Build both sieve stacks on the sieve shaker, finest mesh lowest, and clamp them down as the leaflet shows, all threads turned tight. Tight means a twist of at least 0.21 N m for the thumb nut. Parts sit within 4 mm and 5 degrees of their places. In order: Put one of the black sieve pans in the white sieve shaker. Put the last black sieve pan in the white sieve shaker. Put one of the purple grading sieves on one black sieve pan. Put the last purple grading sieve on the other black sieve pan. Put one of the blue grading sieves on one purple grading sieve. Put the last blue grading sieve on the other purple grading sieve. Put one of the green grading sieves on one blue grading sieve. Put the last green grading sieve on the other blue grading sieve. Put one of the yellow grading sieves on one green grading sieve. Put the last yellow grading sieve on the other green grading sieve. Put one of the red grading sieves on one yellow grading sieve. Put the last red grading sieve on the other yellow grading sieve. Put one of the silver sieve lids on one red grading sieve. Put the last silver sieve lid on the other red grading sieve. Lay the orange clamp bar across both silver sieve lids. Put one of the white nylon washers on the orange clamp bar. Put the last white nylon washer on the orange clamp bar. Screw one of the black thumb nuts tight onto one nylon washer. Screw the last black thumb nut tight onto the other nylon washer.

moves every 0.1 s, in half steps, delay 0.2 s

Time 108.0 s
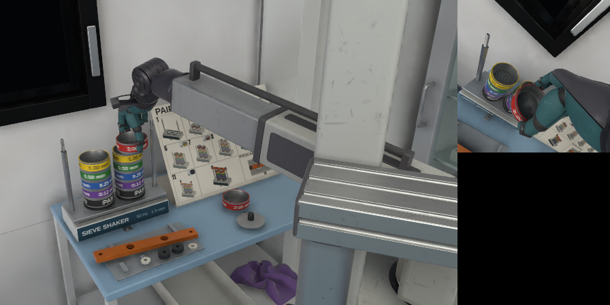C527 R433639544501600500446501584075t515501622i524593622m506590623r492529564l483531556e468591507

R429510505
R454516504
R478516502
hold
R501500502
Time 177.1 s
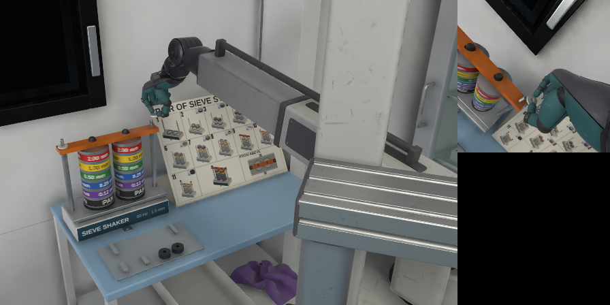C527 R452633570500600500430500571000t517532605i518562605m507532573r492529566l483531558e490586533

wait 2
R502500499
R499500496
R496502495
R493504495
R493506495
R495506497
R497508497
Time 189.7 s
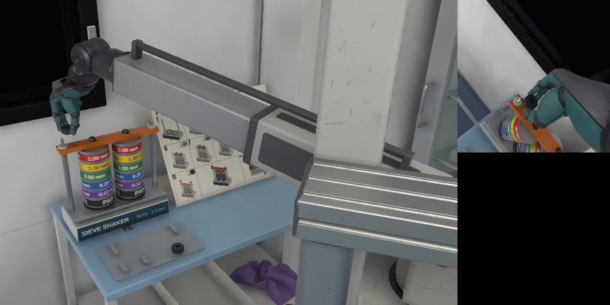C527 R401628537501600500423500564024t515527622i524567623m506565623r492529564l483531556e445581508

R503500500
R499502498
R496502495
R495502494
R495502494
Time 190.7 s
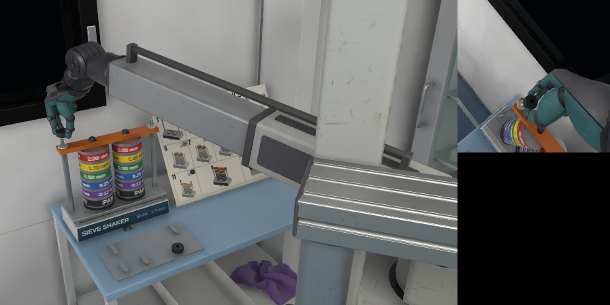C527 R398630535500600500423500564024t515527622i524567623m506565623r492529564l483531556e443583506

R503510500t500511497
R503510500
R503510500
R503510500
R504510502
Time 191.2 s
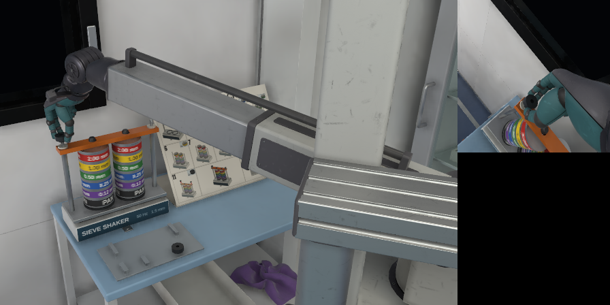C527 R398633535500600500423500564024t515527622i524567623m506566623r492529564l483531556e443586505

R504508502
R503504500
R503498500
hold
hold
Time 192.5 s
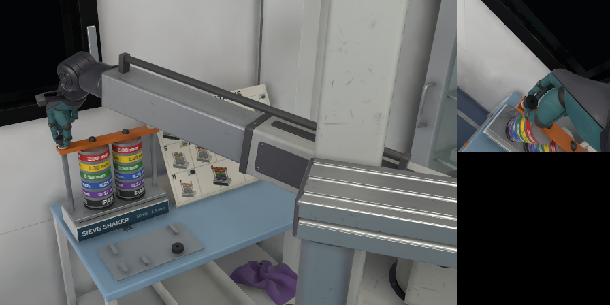C527 R398634535500600500447500585024t514527622i524567623m506566623r492529564l483531556e437587500

R503500500500518500500
Rt503511497i499492498
hold
Rt502508498i499494499m500495498
R502496499t500503500i500498500m500499500r500500499
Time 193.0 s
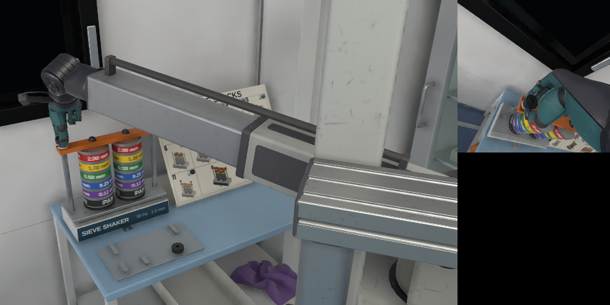C527 R398634535500600501465499593024t515527622i524567623m506566623r492529564l483531556e433587497

R501494494t499500500i500501500m500501500r500500499
R509496490t500499500r499500500
R521496488498498501500m500500499r499500500
R536496491498484501500t500498500i499499500m500499499r500500499
R549498496499470498500t500496500i499497500m500499499r500500499
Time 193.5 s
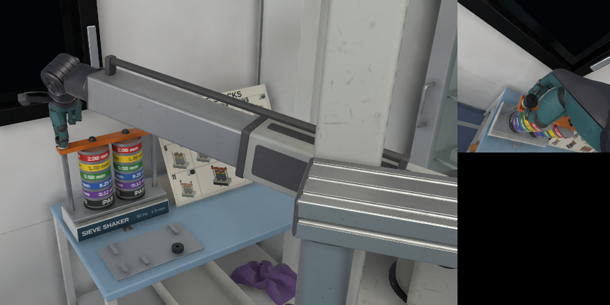C527 R399634533500600500464500593032t514526622i525574624m506571624r492529564l483531557e435587496

R552498501500464500500t500493500i498497499m500504499r500500503l500499504
R544498500500462500500t501492500i498495499m500508500r500501506l500500504
R526498494500460500500t501495500i499495498l500501509
R510498487500460500500i500498499r499502506l500500505
R495500478498462501500i500501500r499502505l500500506
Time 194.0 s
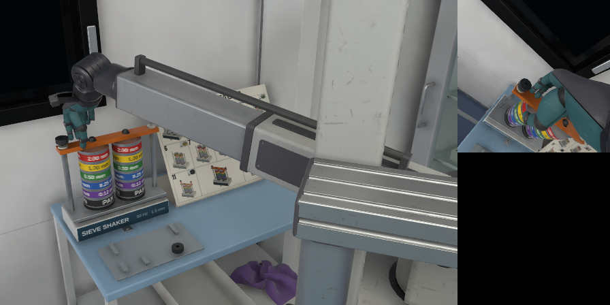C527 R409634532500600500438500578043t515518622i523577623m506576623r492529570l483531562e450587499

R483498470498462501500i501501501r500501503l500500505
R473500465498460501500i502504501r500501503
R472500469500460500500i503507501r500500502
R473502481500460500500m501507501r500500502l500501502
R479502497497460500500i500501500m502510502
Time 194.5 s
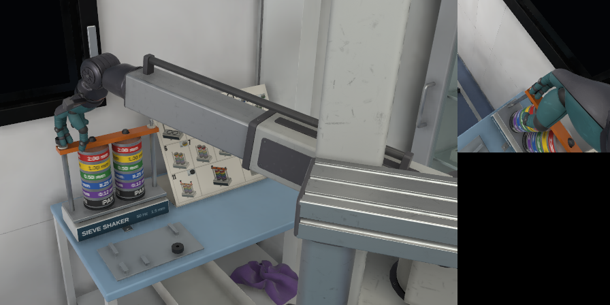C527 R405633525500600501415500552041t515518622i524577623m505570621r492531577l482531568e451587499

R490500516497462500500i499499500m501509502l500501502
R497498531498464501500m501503501
R501498546498474501500m500499500
R506498557500488500500m499497499
R517500564500498500500
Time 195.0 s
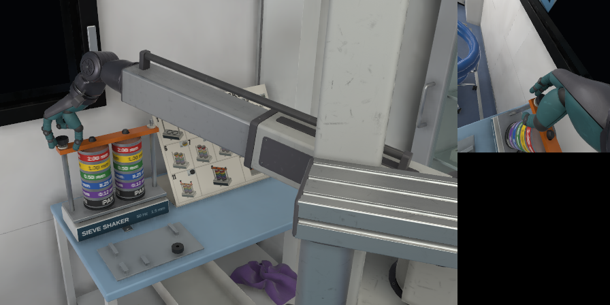C527 R401634528500600500403500523047t515518622i523577623m508582624r492531578l482532570e449587511

R526500562m497491499
R535500549m499492499
R536498527i498490500m500498500
R531498500i499491499m501501500
R523498481i500498500
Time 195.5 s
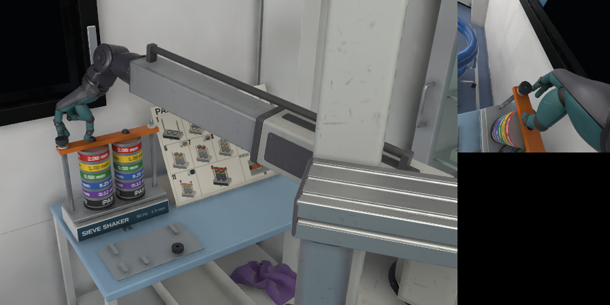C527 R407634541500600500402500521044t515517622i523578623m506576622r492531578l482532570e454587522

R513500463i500501500
R505500449
R490500441i502504500
R480500444i503507500
R471500456i502505500m501506501
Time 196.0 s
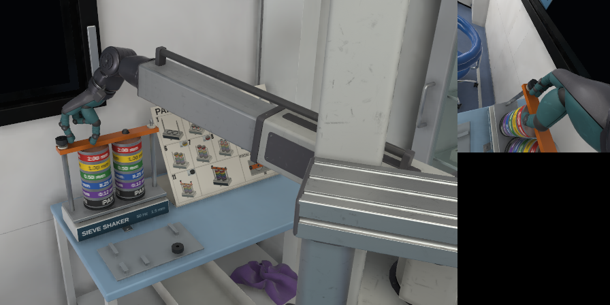C527 R409634531500600500403500522041t515518622i523575623m506572622r492531578l482532570e457587513

R468502474i500501500m501510502
R474500503i499499500m500509502
R482498523m500504501
R493498542m500499500
R502498556
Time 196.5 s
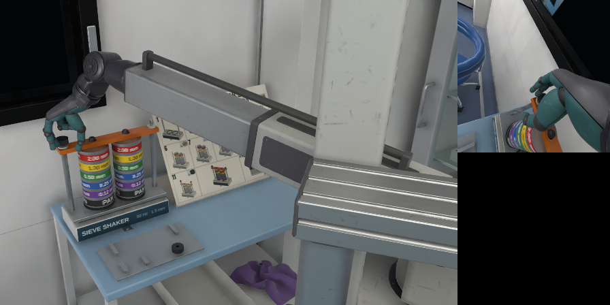C527 R402634526500600500402500522046t515518622i524578623m507580623r492531578l482532570e450587510

R515500565m498495499
R527500561m497491499
R534498547i499494500m498493499
R536498527i498490501m500499500
R531498500i499491500
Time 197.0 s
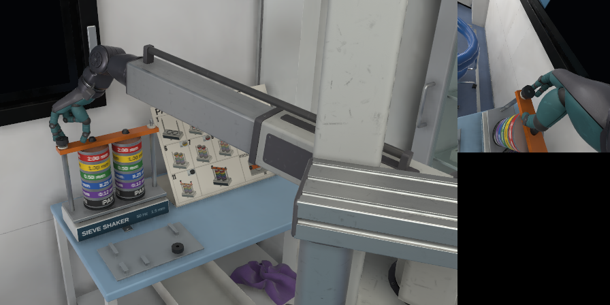C527 R405634540500600500402500521047t515517622i524583622m506576623r492531578l482532570e452587522

R523500478i500498500
R514498460i500501500m500501500
R503498451i501503500
R490498441
R480498444i502507500
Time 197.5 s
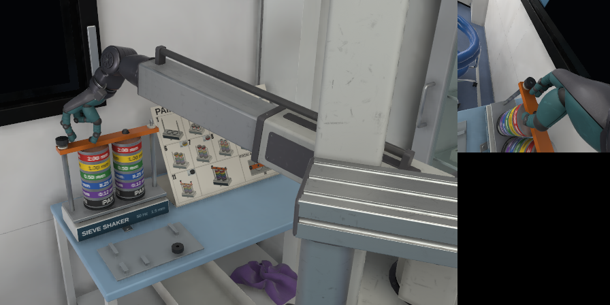C527 R410634534500600500402500522042t515518622i522572623m506577623r492531578l482532570e457587516

R471500456
R470502476i500501500m502509502
R474502503i500499500m501510502
R481500524
R492498540m500500501
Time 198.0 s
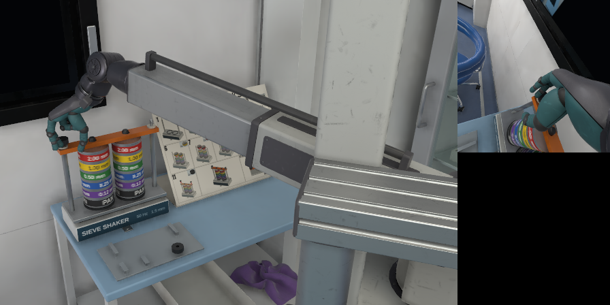C527 R403634525500600500402500522046t515518622i524578623m507579623r492531578l482532570e451587508

R502498556m499499500
R516498563m498496499
R527500561m497492499
R534498547i498494500m499493499
R536498530i497490501m500498500
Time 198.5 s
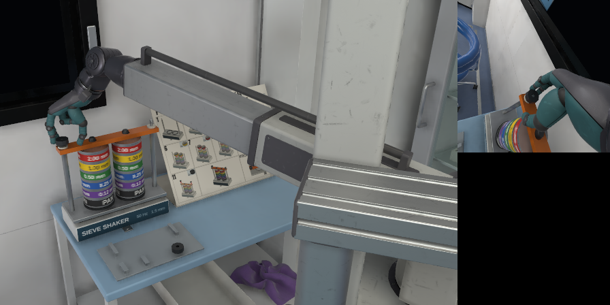C527 R403634537500600500402500521050t515517622i526586622m506579623r492531578l482532570e451587519

R523498512i498490500
Ri500498500m500501500
Ri501501500
Rm500501500
R506498501
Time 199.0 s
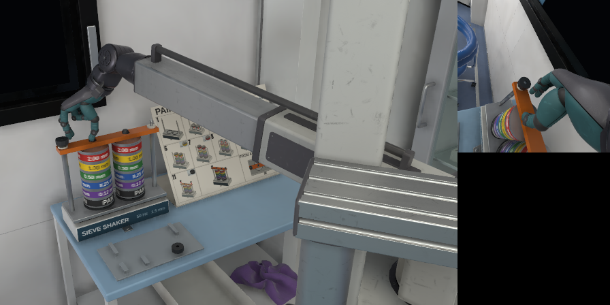C527 R407634541500600500402500522044t515518622i523576623m506577623r492531578l482532570e454587523

R512498490i500501500
R516498476
R512498459
R502498446
R490498438
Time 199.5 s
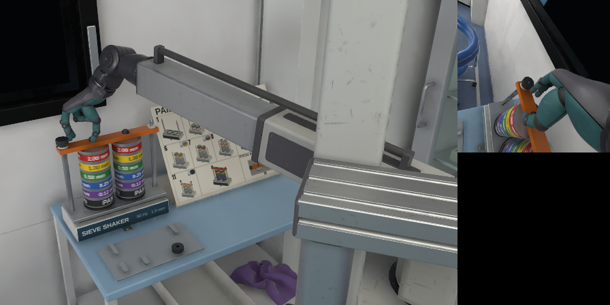C527 R410634537500600500403500522044t515518622i522575623m506578623r492531578l482532570e457587518

R480498444i502507500
R471502456i501504500
R470502476i500501500m502509502
R474502503i500499500m501508502
R482498523m501503501
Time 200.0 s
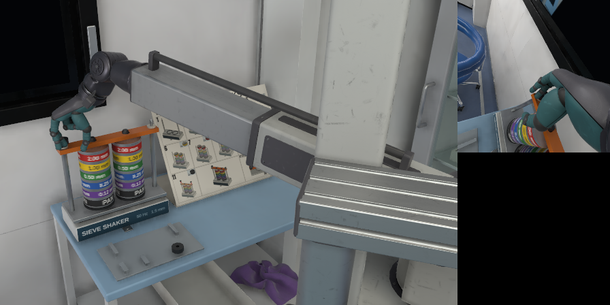C527 R404635525500600500402500522045t515518622i524579623m506577623r492531578l482532570e453588508

R492498540m500499500
R504498554
R516498563m498496499
R526498562m497492498
R534498547m498492498
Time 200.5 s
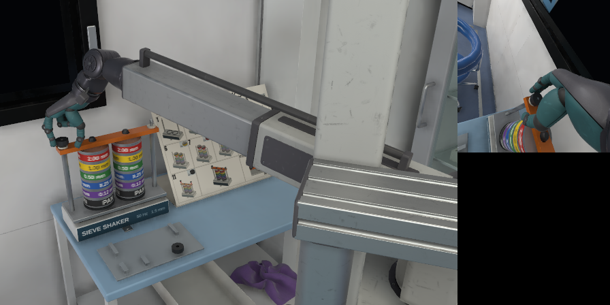C527 R402635534500600500402500521050t515517622i525582623m508583624r492531578l482532570e450587517

R537498529i497490500m499498500
R537498501i498490500m500501501
R532498479i500496500
R518500459i501501500
R503500448
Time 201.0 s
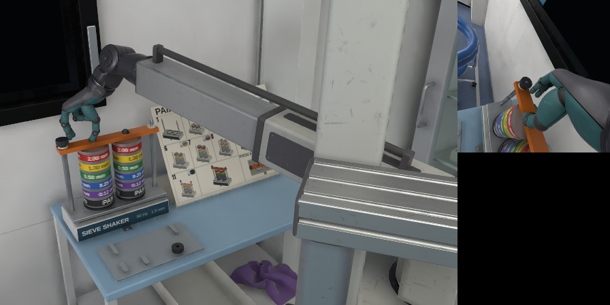C527 R410634538500600500402500522044t515518622i523575623m506577623r492531578l482532570e457587520

R491498442
R484498446i500503500
R471500459
R464502478m501506501
R465500505m501503500
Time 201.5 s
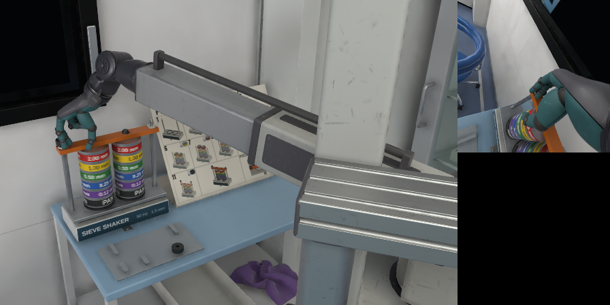C527 R407635525500600500402500522044t515518622i524578623m506576623r492531578l482532570e455588508

R472498526m500501500
R487498544m500499500
R502498556
R516498563
R524498560m499495499
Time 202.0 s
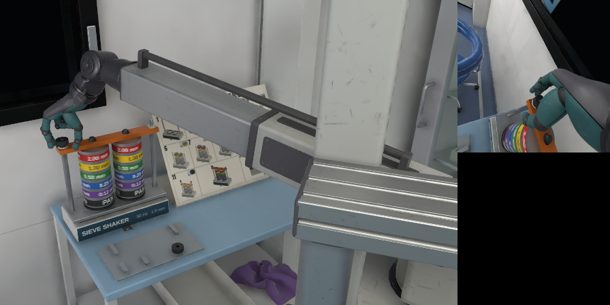C527 R400635531500600500402500521047t515518622i524578623m507582624r492531578l482532570e448587514

R536498546i499497500m499496499
R543498527i499494500m500499500
R541498500i500495500
R532498476i500499500m500501500
R520498458
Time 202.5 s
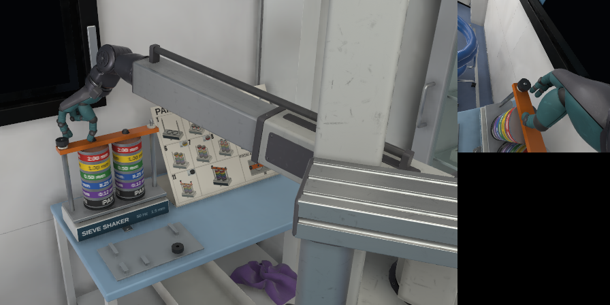C527 R408635540500600500402500522044t515517622i524577623m506577623r492531578l482532570e455588522

R505498446
R490500441i501502500
R482500447
R471500459m501504501
R462500477m501506501
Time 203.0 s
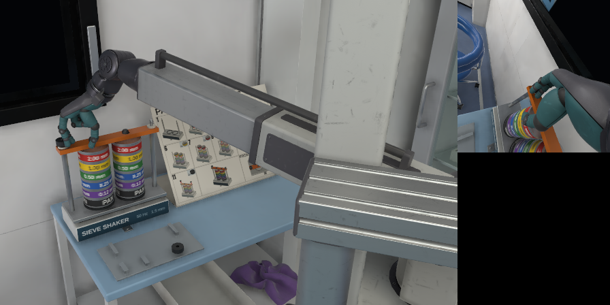C527 R409635528500600500402500522042t515518622i524577623m505573622r492531578l482532570e456588510

R464500504m501504501
R474498525m500501500
R487498544m500499500
R502498556
R516498563
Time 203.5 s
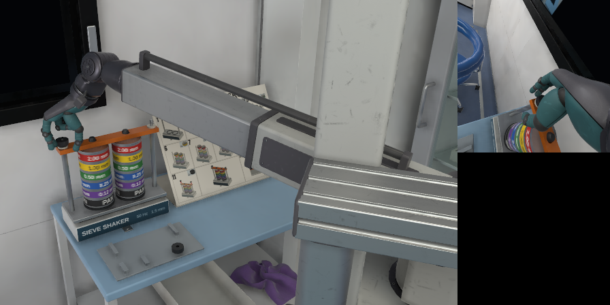C527 R400635528500600500402500522046t515518622i524578623m507580623r492531578l482532570e448588512

R526498562
R536498546m499495499
R542498525i499494500m499499500
R541498500i499495500
R533498478i500498500m500501500
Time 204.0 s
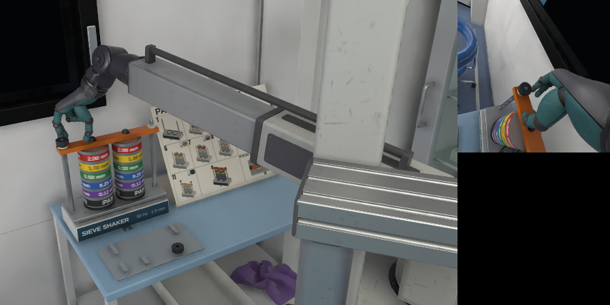C527 R406635541500600500402500522045t515517622i524578623m506577623r492531578l482532570e453588522

R518498459i500501500
R505498446
R491500442
R482500447
R471500459m501504501
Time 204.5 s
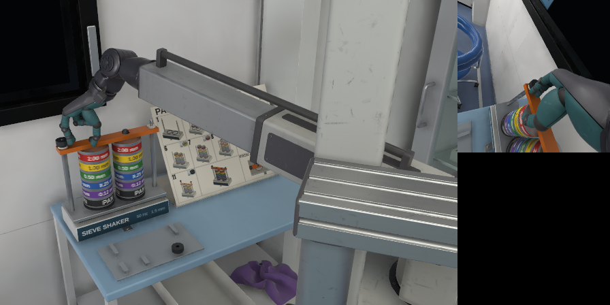C527 R410635530500600500402500522043t515518622i523577623m505574622r492531578l482532570e457588512

R464500478m501506501
R464500504m501502501
R469498526
R474498547m500499500
R479500556
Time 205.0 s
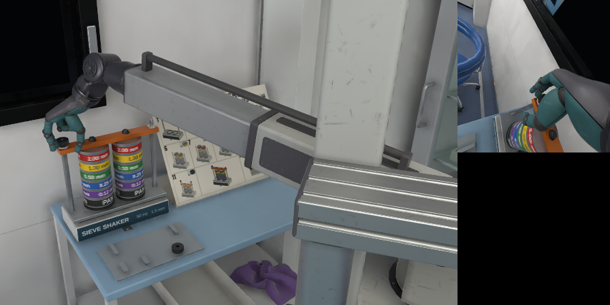C527 R401635527500600500402500522045t515518622i523578623m507578623r492531578l482532570e449588510

R488500541
hold
hold
hold
R504498502
